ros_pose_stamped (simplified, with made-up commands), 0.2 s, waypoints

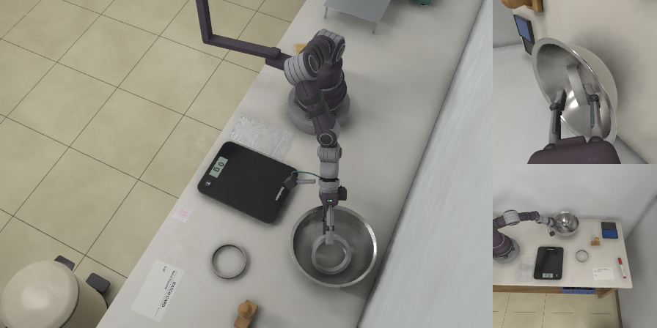R 359 170 79, 63 32 -71, -60 -37 -71, 32. Camera 759 216 1066, -42 -26 -87, -46 89 -4
pose: {position: {x: 0.3591, y: 0.1705, z: 0.0787}, orientation: {x: -0.802, y: 0.459, z: -0.209, w: 0.320}}
gripper: {position: 0.0320}

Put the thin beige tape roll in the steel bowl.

pose: {position: {x: 0.3499, y: 0.1653, z: 0.1155}, orientation: {x: -0.802, y: 0.460, z: -0.209, w: 0.321}}
